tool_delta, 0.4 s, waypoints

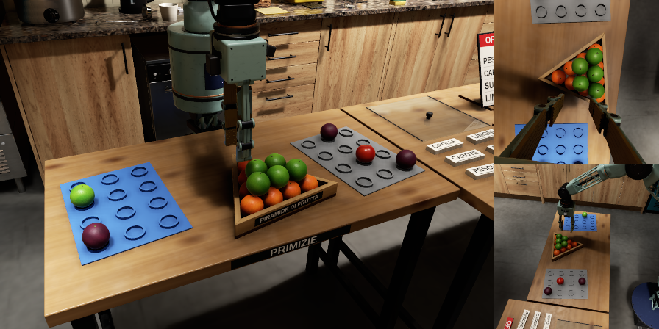R -15 431 777, 1 100 -1, 36 -1 -93, 67. Base. Camera 591, 1 53 85, 100 -2 0

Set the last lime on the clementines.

R355460502501500451500 B500500500
